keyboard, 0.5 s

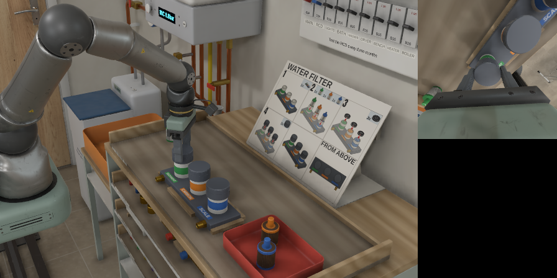R -73 647 1142, 0 100 0, -27 0 -96, 58. Camera 752, 0 47 88, 100 0 0

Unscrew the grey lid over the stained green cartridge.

> z10
